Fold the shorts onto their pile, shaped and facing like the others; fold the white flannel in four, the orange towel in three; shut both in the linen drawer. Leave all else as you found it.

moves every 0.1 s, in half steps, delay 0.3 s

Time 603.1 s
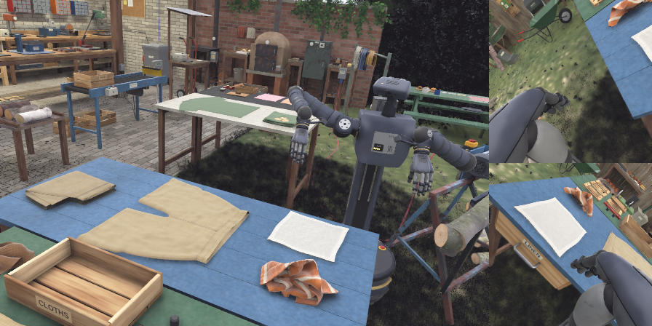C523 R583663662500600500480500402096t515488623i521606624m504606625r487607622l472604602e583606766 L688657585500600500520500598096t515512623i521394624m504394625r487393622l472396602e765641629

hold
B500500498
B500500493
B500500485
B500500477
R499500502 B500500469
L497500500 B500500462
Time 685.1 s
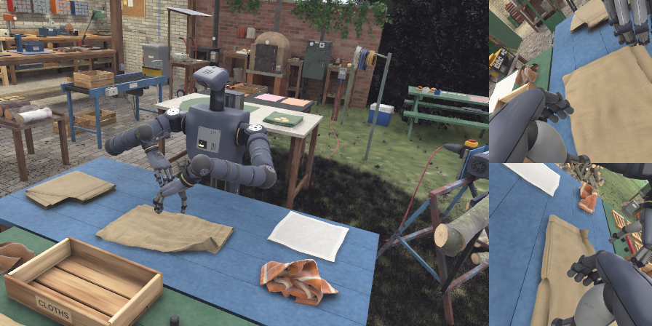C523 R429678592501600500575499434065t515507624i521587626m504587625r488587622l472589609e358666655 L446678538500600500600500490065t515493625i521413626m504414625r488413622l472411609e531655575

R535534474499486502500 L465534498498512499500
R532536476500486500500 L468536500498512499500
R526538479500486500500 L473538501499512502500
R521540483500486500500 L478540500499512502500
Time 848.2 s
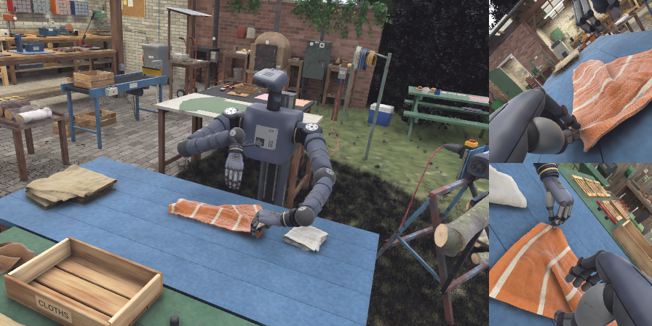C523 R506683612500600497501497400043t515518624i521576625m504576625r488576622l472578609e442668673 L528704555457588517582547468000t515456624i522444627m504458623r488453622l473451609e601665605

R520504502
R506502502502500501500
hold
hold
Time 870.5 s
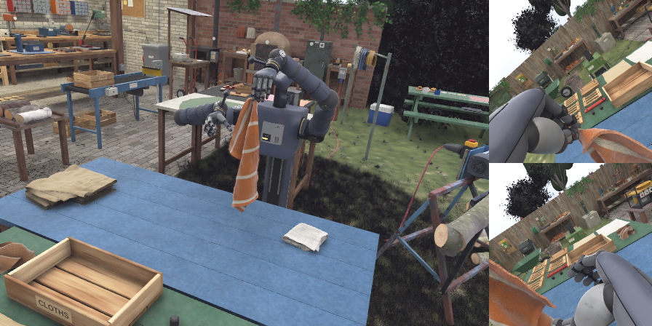C523 R485625624551531420418490444065t515507624i521587626m504587626r487587621l472589609e426644727 L517581592486593465535538586000t515455624i522444627m504458623r488453622l473451609e600587645

R504508488500510493500
hold
hold
hold
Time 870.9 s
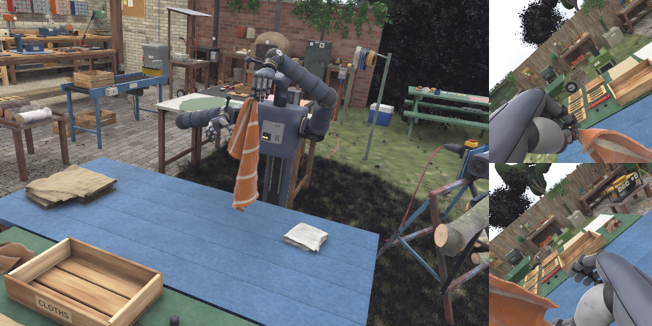C523 R487627619545526414411499454065t515507624i521587626m504587626r487587621l472589609e430646718 L516580592488593464530538588000t514455624i522444627m504458623r488453622l473451609e598585646

L500500500
hold
L500500500
hold
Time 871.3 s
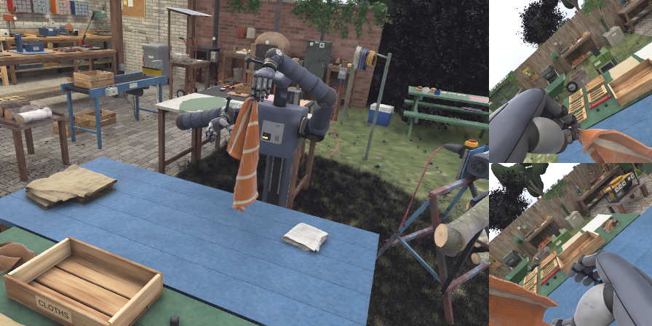C523 R487628618543526413410500455065t515507624i521587626m504587626r487587621l472589609e431646717 L516580592488593464529538588000t514455624i522444627m504458623r488453622l473451609e598585646

hold
hold
hold
hold
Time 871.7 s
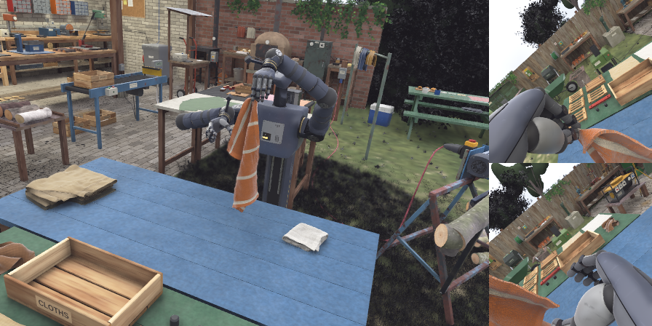C523 R487628618543526413411500455065t515507624i521587626m504587626r487587621l472589609e431646717 L516580592488593464529538588000t514455624i522444627m504458623r488453622l473451609e598585646

hold
hold
hold
hold
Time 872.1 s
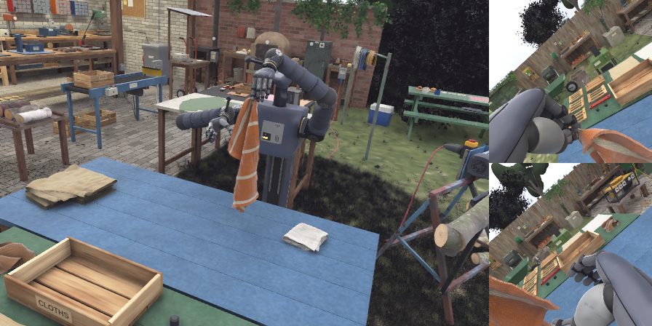C523 R487628618543526413411500455065t515507624i521587626m504587626r487587621l472589609e431646717 L516580592488593464529538588000t514455624i522444627m504458623r488453622l473451609e598585646

hold
R501504491
R503508482
R505510472
R505512465
R507516461
R511516459
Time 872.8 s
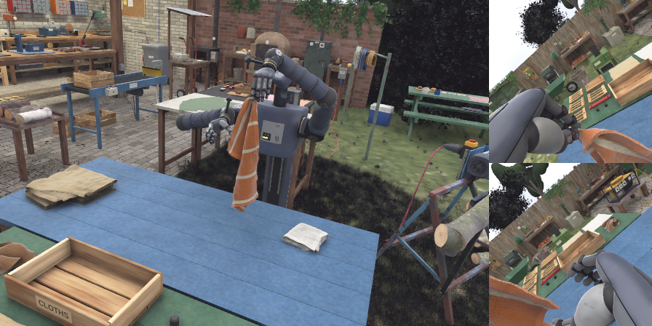C523 R487629615543526414411500455065t515507624i521587626m504587626r487587621l472589609e431647715 L516580592488593464529538588000t514455624i522444627m504458623r488453622l473451609e598585646

R513516458e519502469
R513516458
R517514458
R519512459
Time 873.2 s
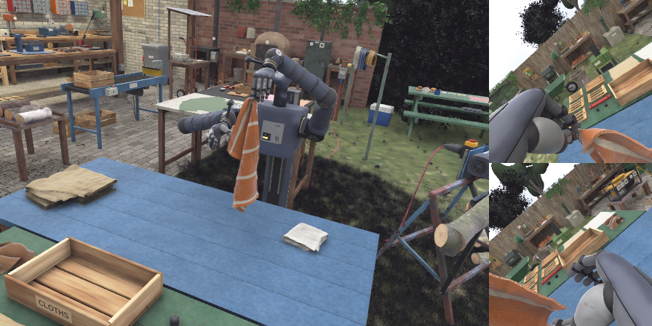C523 R489632607543526414411500455065t515507624i521587626m504587626r487587621l472589609e435649710 L516580592488593464529538588000t514455624i522444627m504458623r488453622l473451609e598585646

R518512464
R517510468
R515508474
R514506480
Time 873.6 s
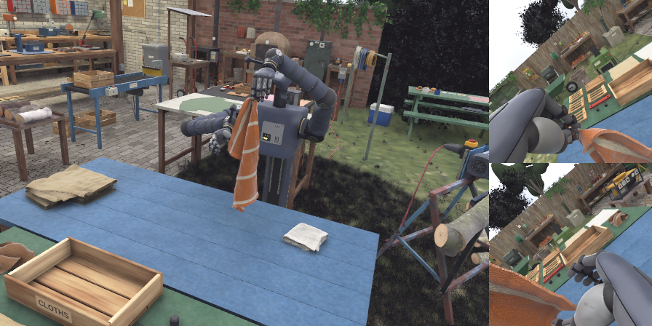C523 R492635598543526414411500455065t515507624i521587626m504587626r487587621l472589609e440650703 L516580592488593464530538588000t514455624i522444627m504458623r488454622l473451609e598585647

R507504490
hold
hold
hold
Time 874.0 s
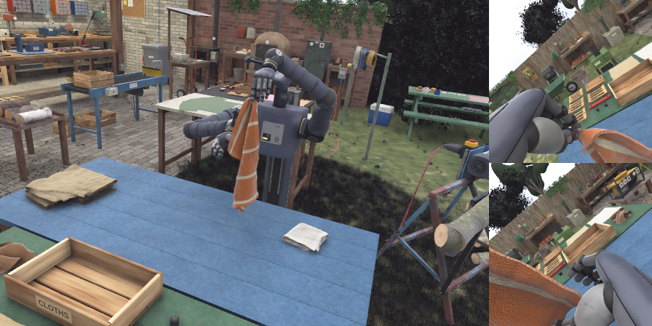C523 R496637592543526414411500455065t515507624i521587626m504587626r487587621l472589609e444651698 L516580592488593464529538588000t514455624i522444627m504458623r488453622l473451609e598585647

Rt500506500i500496500m500495500r500495500l501494500
hold
Ri500496500m500495500r500495500l500494500
Rt500505500i500495500m500495500r500495500l500495500
Rt500504500i500495500m500494500r500495500l500494500
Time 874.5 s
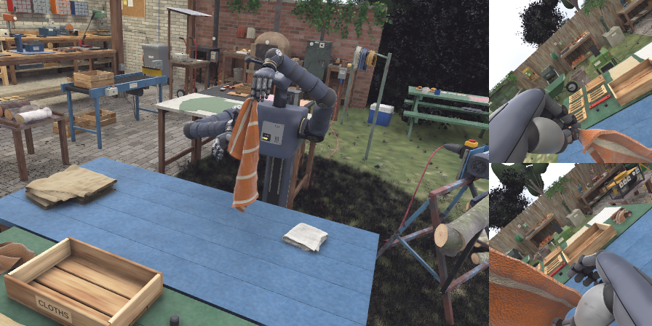C523 R496637592543526414411500455060t515509624i521585626m504585626r487585621l473586609e444652698 L516580592488593464529538588000t514455624i522444627m504458623r488453622l473451609e598585647

Rt500504500i500495500m500494500r500495500l500494500
Rt500504500i500495500m500494500r500495500l500495500
Rt500504500i500495500m500494500r500495500l500495500
Rt500504500i500495500m500494500r500495500l500495500
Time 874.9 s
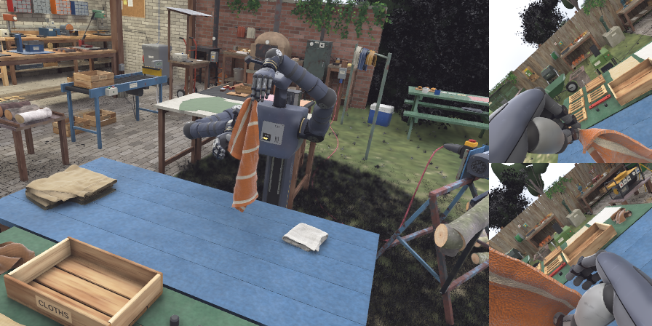C523 R496637592543526413411500455050t515514624i521580626m504579626r487580621l473579609e444652698 L516580592488593464529538588000t514455624i522444627m504458623r488453622l473451609e598585647

Rt500504500i500494500m500494500r500495500l500495500
Rt500504500i500494500m500494500r500495500l500495500
Rt500504500i500494500m500494500r500496500l500495500
Rt500504500i500494500m500494500r500495500l500495500
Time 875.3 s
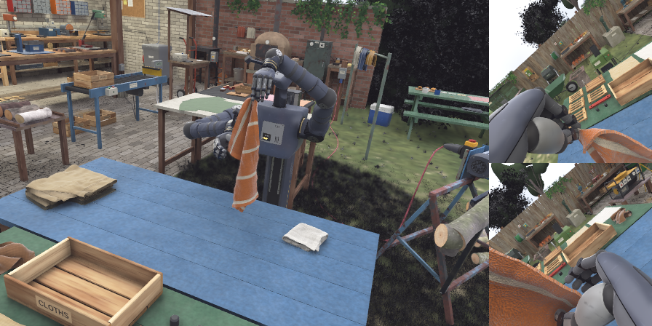C523 R496637592543526413411500455037t515519624i521573626m504571626r487573621l473572609e444652698 L516580592488593464529538588000t514455624i522444627m504458623r488454622l473451609e598585647

Rt500504500i500494500m500494500r500496500l500495500
Rt500504500i500494499m500494499r500496500l500495500
Rt500504500i500494499m500494499r500496500l500495500
Rt500505500i500495500m500494500r500496500l500495500
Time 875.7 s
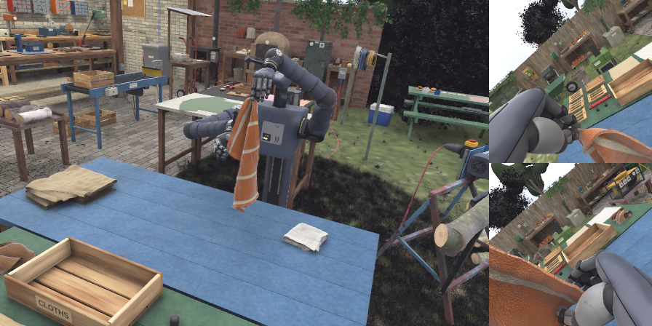C523 R496637592543526413411500455027t515523624i521566626m504564626r487568621l472567609e444652698 L516580592488593464529538588000t514455624i522444627m504458623r488453622l473451609e598585647

Rt500505500m500495500r500496500l500495500
Rt500505500i500496500m500495500r500495500l500495500
Rt500505500i500495500m500494500r500495500l500495500
Rt500505500i500495500m500495500r500495500l500495500
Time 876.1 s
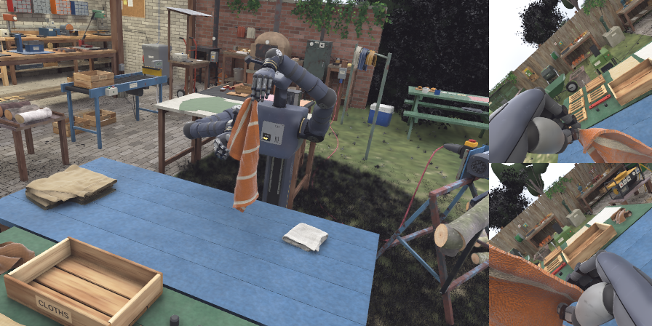C523 R496637592543526413411500455014t515529624i521559625m504556625r487562621l472560609e444652698 L516580592488593464529538588000t514455624i522444627m504458623r488453622l473451609e598585647

Rt500505500i500495500m500495500r500495500l500495500
Rt500505500i500495500m500496500r500495500l501495500
Rt500505500i500495499r500495500
Rt500506499i499494498r500495500
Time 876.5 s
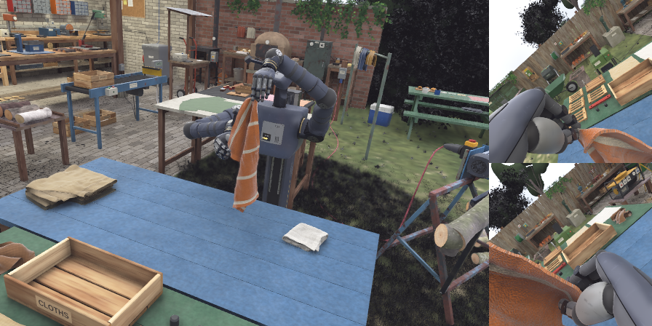C523 R496637592543526413411500455002t515535624i521554626m504550626r487556621l472554609e444652698 L516580592488593464529538588000t515455624i522444627m504458623r488453622l473451609e598585647

Rt500508499r500495500l500499500
Rt500512497i499494498m501496498r500496500
Rt503527489i498485494m501492495
Rt505541477i497476488m502487492
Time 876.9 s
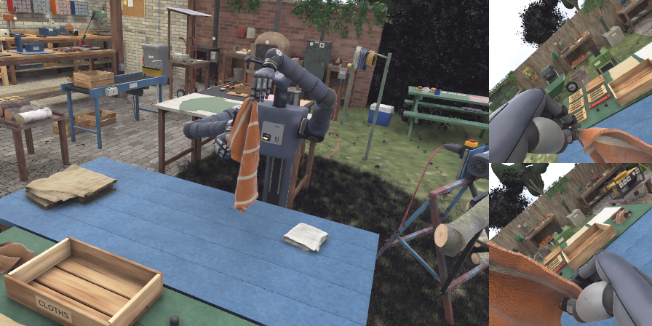C523 R496637592543526413411500455000t515536625i522551626m504548626r487551622l473550609e444652698 L516580592488593464529538588000t515455624i522444627m504458623r488453622l473451609e598585647

Rt506544474i498474487m501486492
Rm502487492
hold
hold
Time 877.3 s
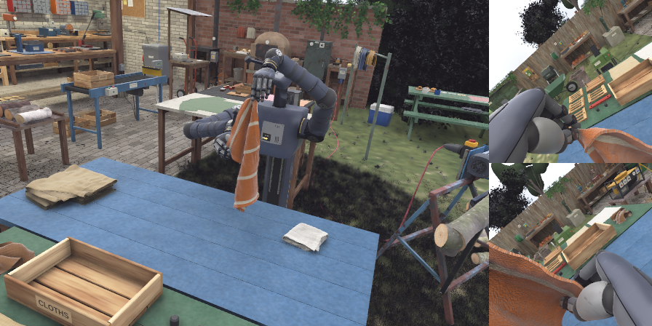C523 R496637592543526413411500455000t515539625i520551626m503547626r487547622l472549609e444652698 L516580592488593464529538588000t515455624i522444627m504458623r488453622l473451609e598585647

hold
Ri497474486
hold
hold
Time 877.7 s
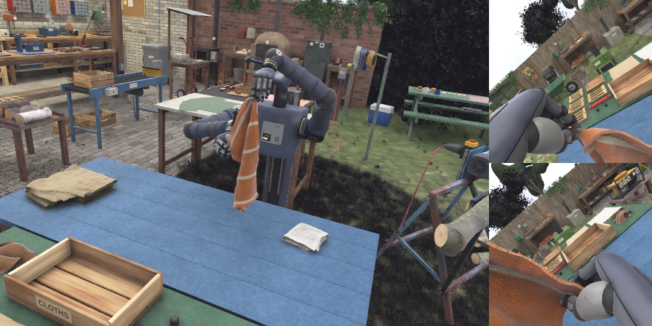C523 R496637592543526414411500455000t516539625i521550626m504547626r487547622l472549609e444652698 L516580592488593464529538588000t515455624i522444627m504458623r488454622l473451609e598585647

hold
Rt506542475
hold
hold
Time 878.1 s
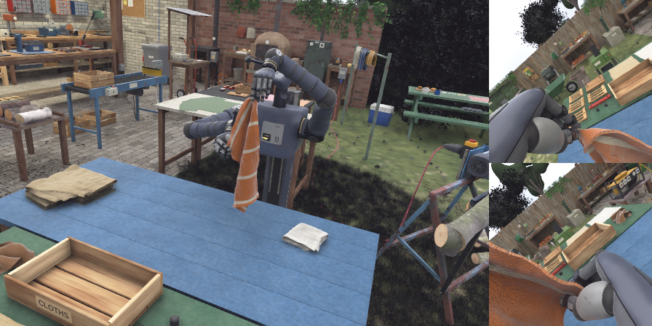C523 R496637592543526414411500455000t516539625i521550626m504547626r487547622l472549609e444652698 L516580592488593464529538588000t515455624i522444627m504458623r488454622l473451609e598585647

hold
hold
hold
hold
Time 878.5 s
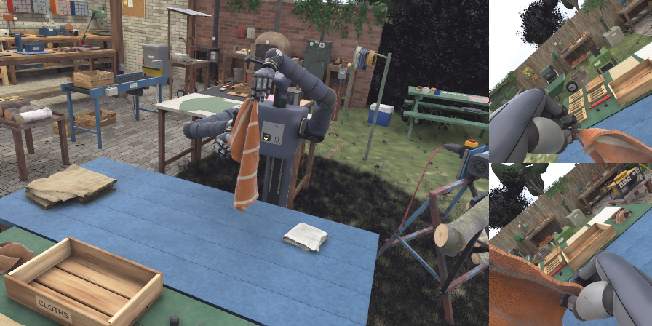C523 R496637592543526414411500455000t516539625i521551626m504547626r487547622l472549609e444652698 L516580592488593464529538588000t515455624i522444627m504458623r488453622l473451609e598585647

hold
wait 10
R497492508504498505500e495484504 L505500503502500504500
R494482515506498509500e489474509 L508500506505502506500
R491472523508496513500e483462515 L513498509506504509500
